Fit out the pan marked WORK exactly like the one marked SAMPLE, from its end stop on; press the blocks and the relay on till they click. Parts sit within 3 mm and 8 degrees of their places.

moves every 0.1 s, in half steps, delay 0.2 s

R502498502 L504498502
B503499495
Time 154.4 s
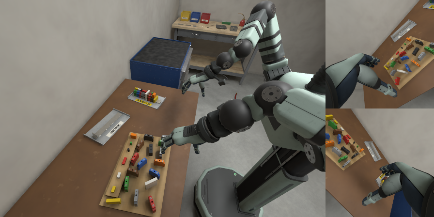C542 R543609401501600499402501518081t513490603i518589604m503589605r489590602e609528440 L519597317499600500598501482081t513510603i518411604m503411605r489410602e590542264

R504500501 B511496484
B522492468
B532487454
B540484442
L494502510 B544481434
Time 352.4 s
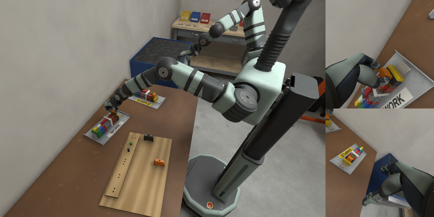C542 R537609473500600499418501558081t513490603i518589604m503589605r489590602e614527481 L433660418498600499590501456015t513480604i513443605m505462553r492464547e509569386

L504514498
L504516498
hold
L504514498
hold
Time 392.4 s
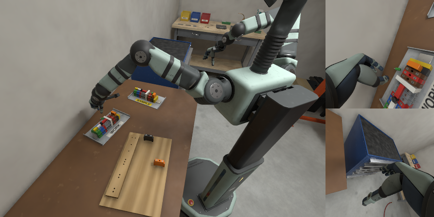C542 R582609495500600499462501592081t513490603i518589604m503589605r489590602e652528461 L418650410499600499570500429010t513476604i513444605m505463562r492466555e485556384

L496518512500536503500t500499500i500501500m500500501r499500500
L496518512500536503500t501496499i501504499m500500499r500500499
L496518512498536504500t500501500i500499500m500501500r500501500
L498516511498536504500i500499501m500500501r500500501
L498516511500534503500m500500501r500500501
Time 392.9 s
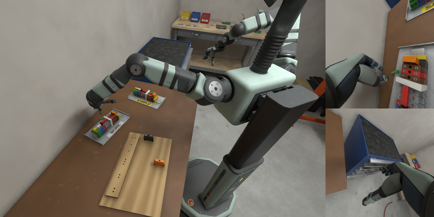C542 R582609495500600499462501592081t513490603i518589604m503589605r489590602e652528461 L416655414496600498543500410007t513474604i513446605m505463562r491466555e481567382

L496518512501534504500t500502501
L496518512501536504500
L500514510500532503500
L499512506500526503500
L499508508501524504500
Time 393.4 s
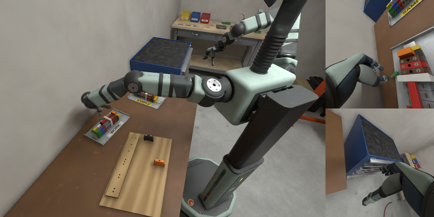C542 R582609495500600499462501592081t513490603i518589604m503589605r489590602e652528461 L414661418492600499511500401009t512476605i513445606m505464563r492466556e478584379

L500506507500520503500
L503502505501514502500
hold
hold
hold
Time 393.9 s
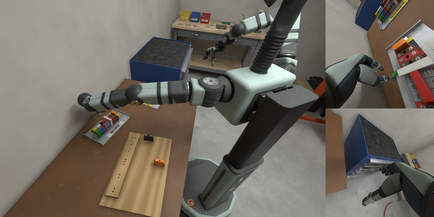C542 R582609495500600499462501592081t513490603i518589604m503589605r489590602e652528461 L413664419490599500490499400010t513476605i513445606m505464563r492466556e478596377

L506498501
L507500500
L510508498
L514518495500502500500
L514524492
L514526492
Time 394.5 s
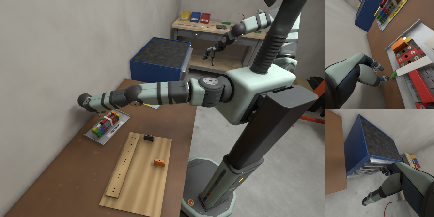C542 R582609495500600499462501592081t513490603i518589604m503589605r489590602e652528461 L413665419489599501490500401010t513476605i513445606m505464563r492466556e478596377

L512522496
L508516497
L504508499
hold
hold
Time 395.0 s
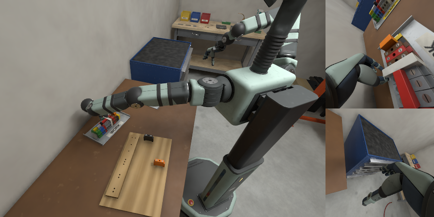C542 R582609495500600499462501592081t513490603i518589604m503589605r489590602e652528461 L415672418490599501489500401010t513476605i513445606m505464563r492466556e478599376

hold
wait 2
L507494500
hold
hold
L506496498
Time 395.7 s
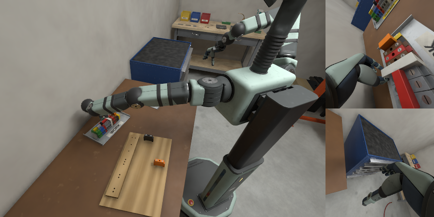C542 R582609495500600499462501592081t513490603i518589604m503589605r489590602e652528461 L415672418490599501489500401010t513476605i513445606m505464563r492466556e478599377

hold
hold
L504498499
L504500499
hold
L504500499
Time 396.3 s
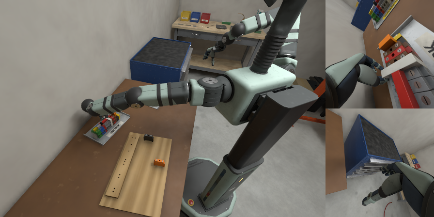C542 R582609495500600499462501592081t513490603i518589604m503589605r489590602e652528461 L416672418490599501489500401010t513476605i513445606m505464563r492466556e478599377

L504500499
L506500498
L506500498
L504496499i499500500
Li499499500
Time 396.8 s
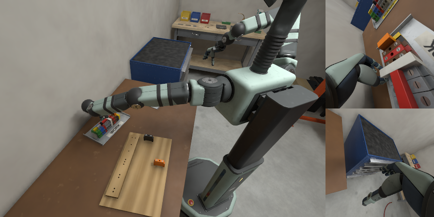C542 R582609495500600499462501592081t513490603i518589604m503589605r489590602e652528461 L416673418489599501489500401009t513476605i513445606m505464563r492466556e478600377

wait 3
L506496498
hold
hold
L505498497
L504498495
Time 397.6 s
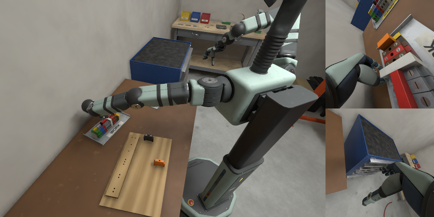C542 R582609495500600499462501592081t513490603i518589604m503589605r489590602e652528461 L416673418490599501489500401010t513477605i512445606m505464563r492466556e478600377

hold
L503500498i500501500
hold
L504496499
hold
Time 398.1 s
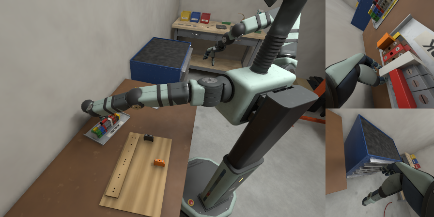C542 R583609495500600499462501592081t513490603i518589604m503589605r489590602e652528461 L415673418490599501489500401010t513477605i512445606m505463563r492466556e478600376

L503498498
hold
L506496498500500500500
hold
L504498499t500497500i500503500
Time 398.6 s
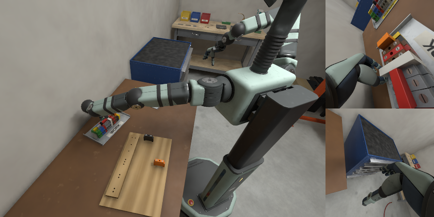C542 R582609495500600499462501592081t513490603i518589604m503589605r489590602e652528461 L415673418490599501489500401010t513477605i512445606m505463563r492466556e478600376

Lt500494500i501507500
Lt500494500
Lt500494500i501508500
Lt500494499i501508499
Lt500496499i501505498
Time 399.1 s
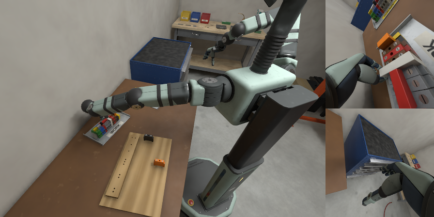C542 R582609495500600499462501592081t513490603i518589604m503589605r489590602e652528461 L415673418490599501489500401002t513472605i513449606m505463563r492466556e478600376

L503498498t500495498i501507497m500500498r500500498
Lt501495498m500500497
Li501506498r500500497
Li501505498m500500497
hold
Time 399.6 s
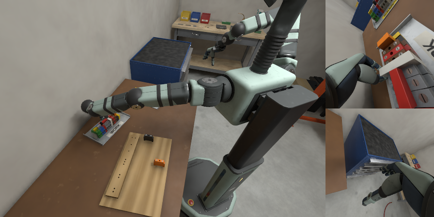C542 R582609495500600499462501592081t513490603i518589604m503589605r489590602e652528461 L415673418490599501489500401001t512471605i513452606m505463560r492466554e478600376

Lm500500498r500499498
hold
hold
L504488499
L504478499
L504468499
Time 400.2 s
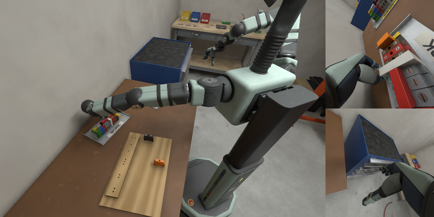C542 R582609495500600499462501592081t513490603i518589604m503589605r489590602e652528461 L415673418490599501489500401001t513471605i513452605m505463558r492465551e478600376

L507458500
L511446502
L512440504
L515444504
L517454503
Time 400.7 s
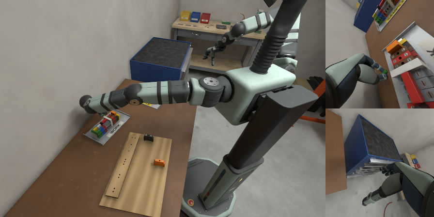C542 R582609495500600499462501592081t513490603i518589604m503589605r489590602e652528461 L416664418490599501489500401001t513471605i513452605m505463558r492465551e478593376

L513472501
hold
hold
hold
hold
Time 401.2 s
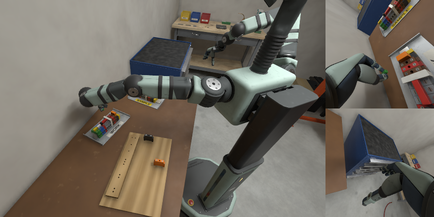C542 R582609495500600499462501592081t513490603i518589604m503589605r489590602e652528461 L418655419490599501489500401001t513471605i513452605m505463558r492465551e477585378

hold
L514482500500502500500
L527470503500506500500
L550472509501518502500
L574482511501530502500
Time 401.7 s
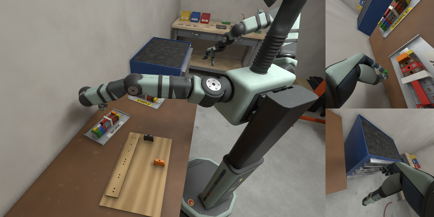C542 R582609495500600499462501592081t513490603i518589604m503589605r489590602e652528461 L419653419490599501488500401001t513471605i513452605m505463558r492465551e477584378

L589490511501534502500e520434549
L593496510500534503500i500504499e522434545
L596510511501536502500e523454543
L596526511501536502500e518474539
L593546510501534502500e516492543
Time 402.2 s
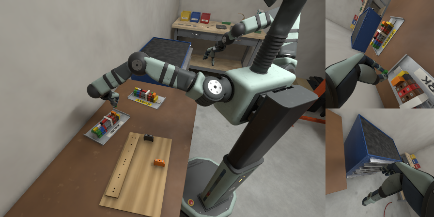C542 R582609495500600499462501592081t513490603i518589604m503589605r489590602e652528461 L439650423488599505461500408001t513471605i513451606m505463558r492465551e482567390

L587558512501534502500
L581564511501532502500
L577562509503530500500
L563550507503524500500
L545534505501516502500
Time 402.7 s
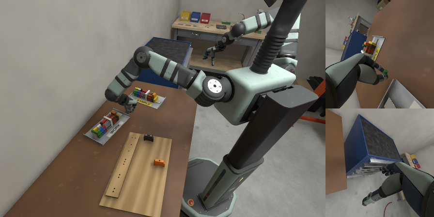C542 R582609495500600499462501592081t513490603i518589604m503589605r489590602e652528461 L462665426488599510435500424001t513471605i513451606m505463558r492465551e485566402

L526516502
L509504499500502500500
hold
L502498499
hold
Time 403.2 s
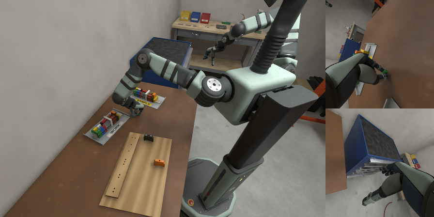C542 R582609495500600499462501592081t513490603i518589604m503589605r489590602e652528461 L470672428488599512427500431001t513471605i513451606m505463558r492465551e487571408

hold
L502498499
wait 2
L502500499
L502504499
L502506499
L502506499
L502504499
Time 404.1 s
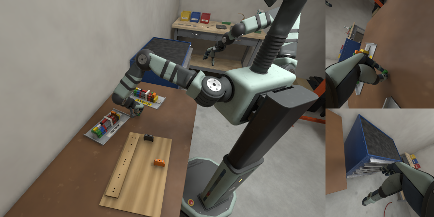C542 R582609495500600499462501592081t513490603i518589604m503589605r489590602e652528461 L470672428488599512427500431001t513471605i513451606m505463558r492465551e486572408

L502502499
L503502500
L504502499
L503502498
L503502498
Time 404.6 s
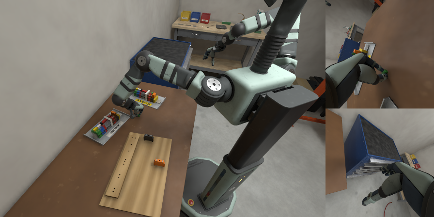C542 R582609495500600499462501592081t513490603i518589604m503589605r489590602e652528461 L470674428489599512427500431001t513471605i513451606m505463558r492465551e486573407

L502498499
hold
hold
hold
hold
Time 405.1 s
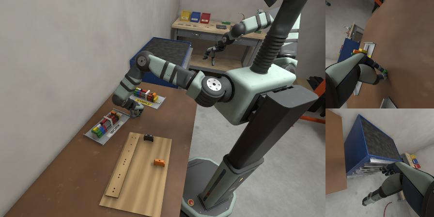C542 R582609495500600499462501592081t513490603i518589604m503589605r489590602e652528461 L470674428488599512427500431001t513471605i513451606m505463558r492465551e486573407

hold
Lt501496499i501503499
L503498498t500499500i500501500
Lt500501500i500499500
hold
Lt500501500i500499500
Lt500501500i500499500
Lt500504500i499496500
Lt500505500i499493500m500500502r500500502
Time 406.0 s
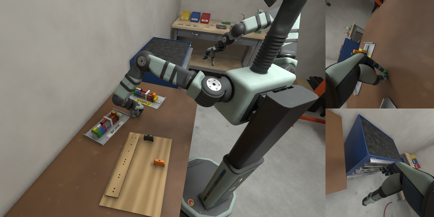C542 R582609495500600499462501592081t513490603i518589604m503589605r489590602e652528461 L470674428488599512427500431003t513472605i513450606m505463558r492465551e486573407

Lm500501503r500501503
Lt500502500i500497500r500501503
Lm500500502r500501503
hold
L502496499m500499502
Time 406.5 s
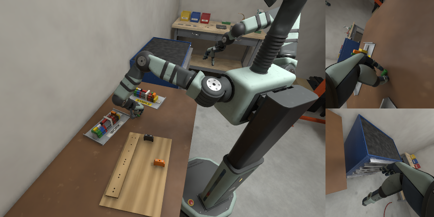C542 R582609495500600499462501592081t513490603i518589604m503589605r489590602e652528461 L470674428488599512427500431011t512477605i513444606m505464560r492466554e486573407

hold
Li500501500
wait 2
L504476499
L504458499500498500500
L504464499500488497500
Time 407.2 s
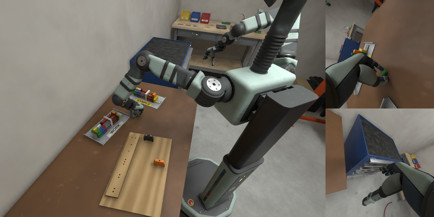C542 R582609495500600499462501592081t513490603i518589604m503589605r489590602e652528461 L470674428489599512427500431011t512477605i513445606m505463563r492467555e486573407

L504482499500476493500
L503492498500470490500
L503494498500468490500
L502494499500466490500
L504492499499466488500
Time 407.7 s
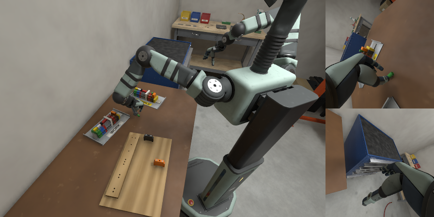C542 R582609495500600499462501592081t513490603i518589604m503589605r489590602e652528461 L470667427492599510441504420011t512477605i513445606m505463563r492467555e487567406

L506492498499466488500
L505492497500466490500
L503492498500464490500
L504492499499464488500
L504492499499464488500
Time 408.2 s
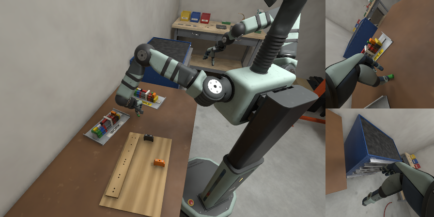C542 R582609495500600499462501592081t513490603i518589604m503589605r489590602e652528461 L471666427500600509470508405011t512477605i513445606m505463563r492467555e486564402

L503494498499464488500
L505494497500464490500
L505492497500466490500
L503492498499466488500
L503494498499466488500
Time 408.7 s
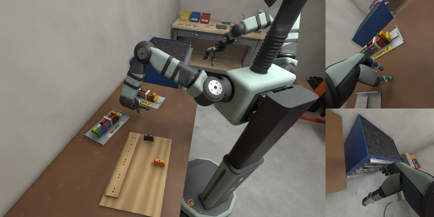C542 R582609495500600499462501592081t513490603i518589604m503589605r489590602e652528461 L472664427508599510505509401011t512477605i513445606m505463563r492467555e487560399

L505496497499466491500
L505496497499468491500
L505496497500468490500
L503496498500468490500
L503496498500468490500
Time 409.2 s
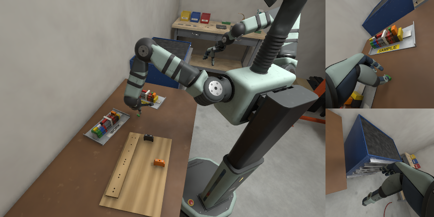C542 R582609495500600499462501592081t513490603i518589604m503589605r489590602e652528461 L472664427514598512533507406011t512477605i513445606m505463563r492467555e488557398

L503496498500470490500
L503496498499470491500
L505498497499470491500
L505498497503470493500
L504500495506470498500
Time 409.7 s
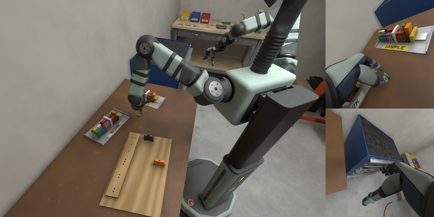C542 R582609495500600499462501592081t513490603i518589604m503589605r489590602e652528461 L472663426520597517562502422011t512477605i513445606m505463563r492467555e489554398

L504500495509472499500
L504500495509472499500
L504500495510472500500
L505500497508474501500
L505500497508474501500
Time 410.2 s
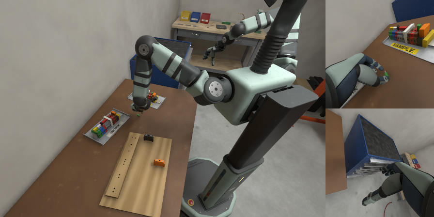C542 R582609495500600499462501592081t513490603i518589604m503589605r489590602e652528461 L473663426516594528581504441011t512477605i513445606m505463563r492467555e489554397

L507502495509474499500
L505502494509474499500
L504502495508474501500
L504502495508474501500
L504502495507476500500
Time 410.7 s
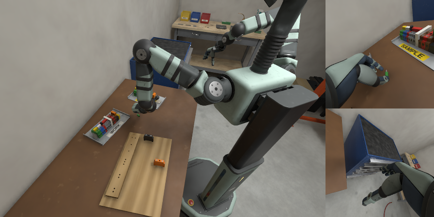C542 R582609495500600499462501592081t513490603i518589604m503589605r489590602e652528461 L473664425508592539593507464011t512477605i513445606m505463563r492467555e486557394

L505502497507476500500
L505502497507476500500
L504504495507476500500
L504504495508478501500
L505504494507478500500
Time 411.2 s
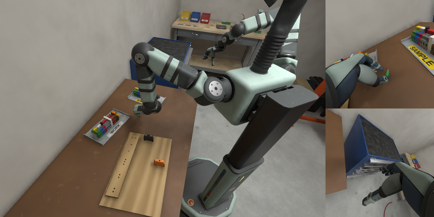C542 R582609495500600499462501592081t513490603i518589604m503589605r489590602e652528461 L473665425498589546599509486011t512477605i513445606m505463563r492467555e485560394

L505504494507476500500
L507504495507476500500
L505504494507478500500e471540396
L503504493507482500500e468572364
L503504493504484499500e480600360
